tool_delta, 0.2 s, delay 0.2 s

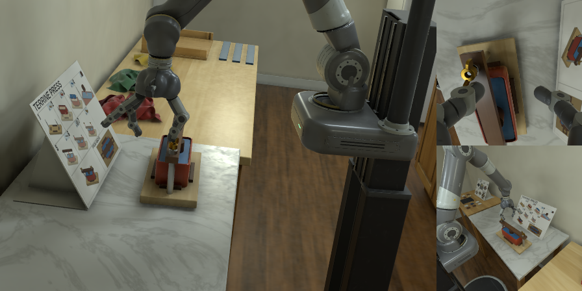R -99 631 1601, 0 100 0, -98 0 21, 68, tips 0 -46 174, 30 125 157, 0 45 176, -30 125 157. Base. Camera 1654, 4 38 93, 99 -11 0

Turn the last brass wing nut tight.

R537466501500500468502t500498500i500500500m500500500 B500500500
